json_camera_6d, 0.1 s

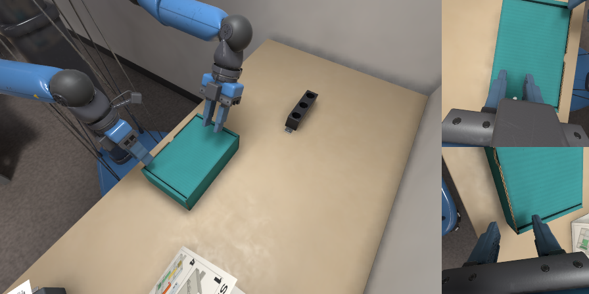R -213 23 603, 38 63 67, 71 27 -65, 51. L -22 -60 599, -24 84 48, -80 -45 39, 28. Base. Camera 617, -3 -54 -84
{"right": {"position": [-0.213, 0.023, 0.603], "rotation": [0.590, -0.728, 0.348, 0.711, 0.265, -0.651], "gripper": 0.051}, "left": {"position": [-0.022, -0.060, 0.599], "rotation": [-0.548, 0.293, -0.784, -0.802, -0.452, 0.392], "gripper": 0.028}, "base": [0.000, 0.000, 0.000]}

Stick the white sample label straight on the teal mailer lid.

{"right": {"position": [-0.249, 0.061, 0.579], "rotation": [0.611, -0.724, 0.322, 0.673, 0.260, -0.693], "gripper": 0.048}, "left": {"position": [-0.031, -0.067, 0.598], "rotation": [-0.535, 0.300, -0.790, -0.803, -0.471, 0.364], "gripper": 0.028}, "base": [0.000, 0.000, 0.000]}
